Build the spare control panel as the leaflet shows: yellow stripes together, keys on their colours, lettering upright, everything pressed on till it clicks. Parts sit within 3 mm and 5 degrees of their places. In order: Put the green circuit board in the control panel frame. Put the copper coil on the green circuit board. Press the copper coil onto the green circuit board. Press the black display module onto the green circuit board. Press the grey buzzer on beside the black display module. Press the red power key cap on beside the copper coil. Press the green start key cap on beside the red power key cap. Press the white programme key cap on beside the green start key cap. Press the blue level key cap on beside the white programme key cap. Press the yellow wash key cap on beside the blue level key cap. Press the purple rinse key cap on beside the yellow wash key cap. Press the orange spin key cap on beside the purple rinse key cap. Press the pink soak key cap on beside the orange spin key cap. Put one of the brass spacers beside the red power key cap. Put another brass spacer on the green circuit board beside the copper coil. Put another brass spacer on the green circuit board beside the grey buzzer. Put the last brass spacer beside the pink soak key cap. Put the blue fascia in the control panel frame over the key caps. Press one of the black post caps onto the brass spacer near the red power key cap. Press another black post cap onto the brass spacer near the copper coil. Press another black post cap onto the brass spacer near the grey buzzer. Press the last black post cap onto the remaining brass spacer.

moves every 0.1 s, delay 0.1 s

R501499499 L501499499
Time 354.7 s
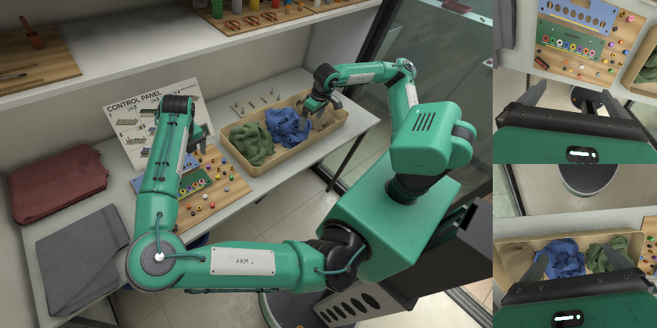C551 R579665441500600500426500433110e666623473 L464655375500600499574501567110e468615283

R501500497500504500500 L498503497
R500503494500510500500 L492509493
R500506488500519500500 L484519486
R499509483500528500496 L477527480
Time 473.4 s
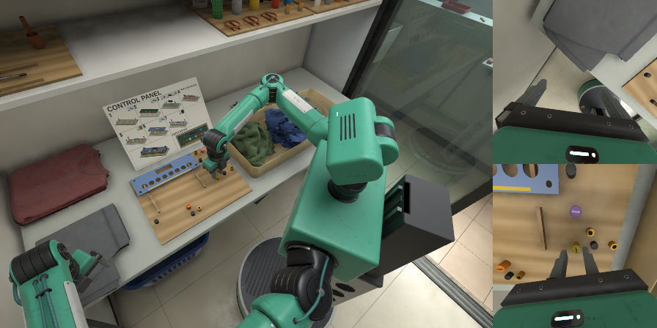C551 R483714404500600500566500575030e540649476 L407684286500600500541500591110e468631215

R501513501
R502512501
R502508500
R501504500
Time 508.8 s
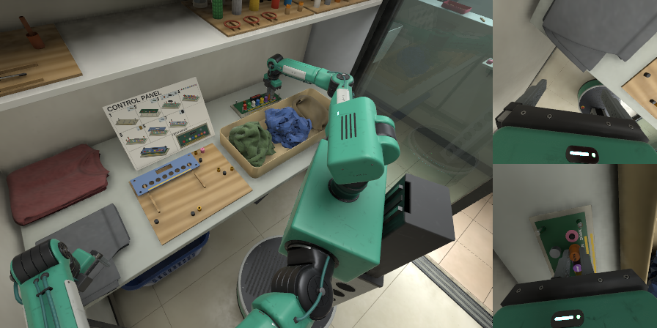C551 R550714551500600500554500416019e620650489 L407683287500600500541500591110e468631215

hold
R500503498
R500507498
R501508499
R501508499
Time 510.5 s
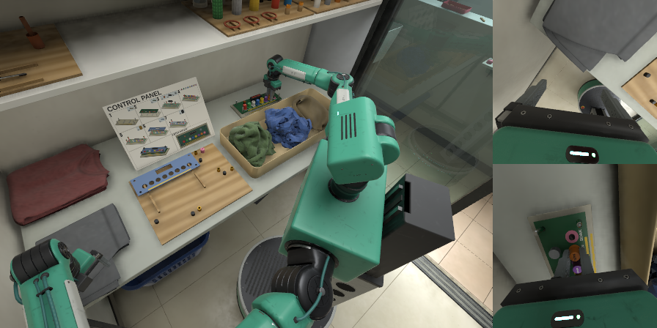C551 R550715551500600500554500416019e620651489 L407683287500600500541500591110e468631215

hold
hold
hold
R501497499
R501487499
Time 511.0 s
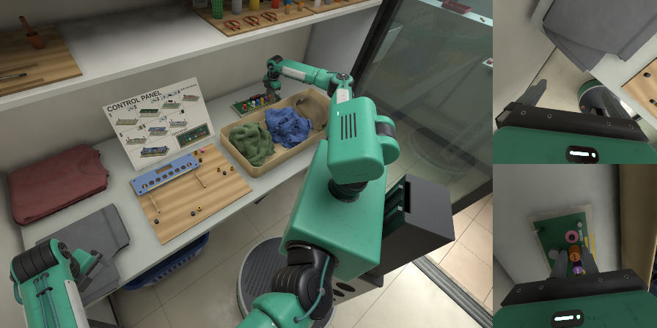C551 R550716551500600500554500416030e620651489 L407683287500600500541500591110e468631215

R500474498
R497459495500498500500
R492452490500496500500
R480459479501494500500
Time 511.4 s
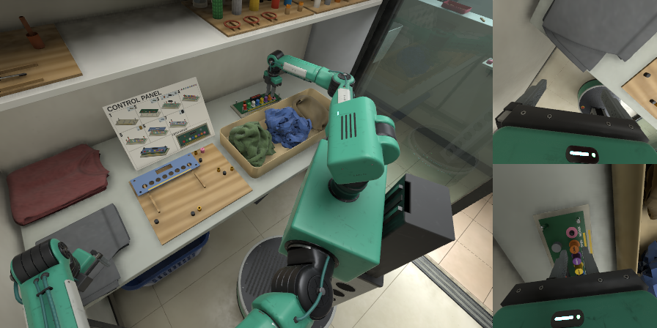C551 R550706550500600500555499416030e620650489 L407683287500600500541500591110e468631215

R469472467500493500500e491493502
R463485460500493500500e487494502
R461493458500493500500e485495503
R461499457500492500500
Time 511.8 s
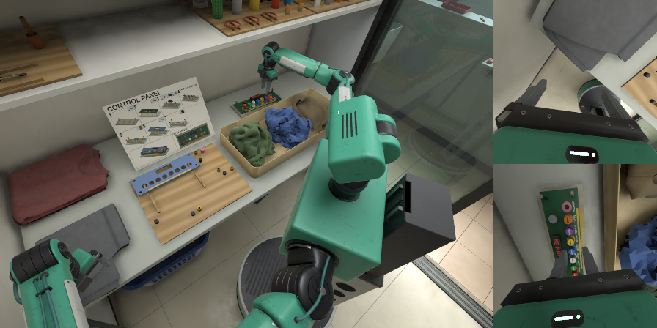C551 R541694541500600500561500421030e618647489 L407683287500600500541500591110e468630215

R461499457499492500500
R461500457499493500500
R461499457500493500500
R461498457500493501500
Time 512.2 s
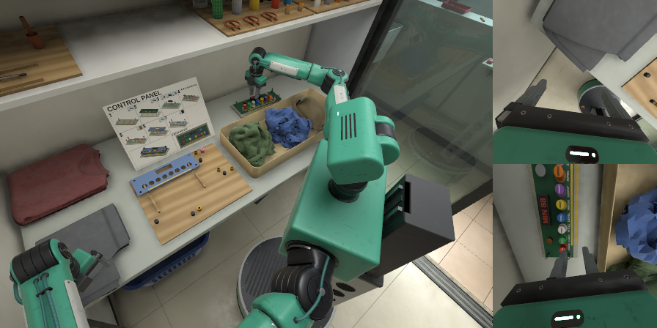C551 R522694521500600500570500429030e610646491 L407683287500600500541500591110e468631215

R461499458499493501500e468495503
R462499458499493500500e466493502
R461499458500493500500e463494501
R462499457500493500500e462496500
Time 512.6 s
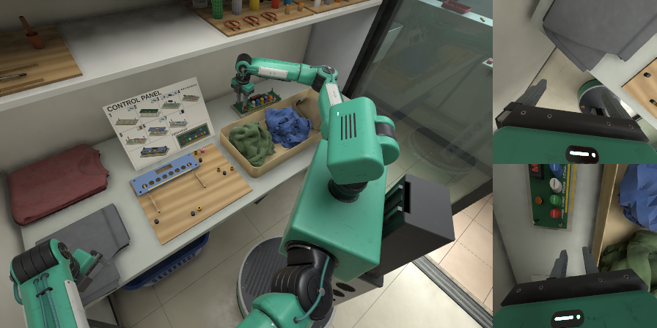C551 R505694503500600500577500437030e598644492 L407683287500600500541500591110e468631215

R462499457500492500500e460496498
R462499457500492501500e458494496
R462499457500493501500
R462498456499493501500
